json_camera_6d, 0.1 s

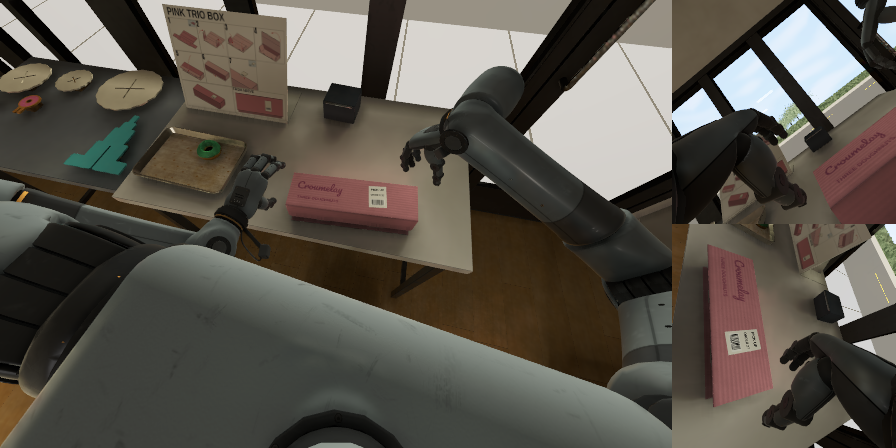R 214 -129 561, 25 58 78, -55 -57 61, 71, tips 17 3 124, 28 91 125, 6 91 125, -17 91 121. L -153 -102 564, 22 -30 93, -22 91 35, 78, tips 16 0 123, 28 -94 125, 6 -94 125, -17 -94 121. Base. Head 19 64. Camera 612, 0 -44 -90
{"right": {"position": [0.214, -0.129, 0.561], "rotation": [-0.792, 0.585, -0.174, -0.555, -0.571, 0.606], "gripper": 0.071, "thumb": [0.017, 0.003, 0.124], "index": [0.028, 0.091, 0.125], "middle": [0.006, 0.091, 0.125], "ring": [-0.017, 0.091, 0.121]}, "left": {"position": [-0.153, -0.102, 0.564], "rotation": [0.951, 0.279, -0.134, -0.218, 0.911, 0.350], "gripper": 0.078, "thumb": [0.016, 0.000, 0.123], "index": [0.028, -0.094, 0.125], "middle": [0.006, -0.094, 0.125], "ring": [-0.017, -0.094, 0.121]}, "base": [0.000, 0.000, 0.000], "head": [0.329, 1.119]}

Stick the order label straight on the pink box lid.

{"right": {"position": [0.223, -0.136, 0.558], "rotation": [-0.792, 0.585, -0.173, -0.554, -0.570, 0.607], "gripper": 0.072, "thumb": [0.017, 0.002, 0.124], "index": [0.027, 0.091, 0.125], "middle": [0.006, 0.091, 0.125], "ring": [-0.016, 0.092, 0.121]}, "left": {"position": [-0.153, -0.102, 0.564], "rotation": [0.952, 0.277, -0.132, -0.215, 0.910, 0.354], "gripper": 0.078, "thumb": [0.017, 0.000, 0.124], "index": [0.028, -0.093, 0.125], "middle": [0.006, -0.094, 0.125], "ring": [-0.017, -0.094, 0.121]}, "base": [0.000, 0.000, 0.000], "head": [0.329, 1.119]}
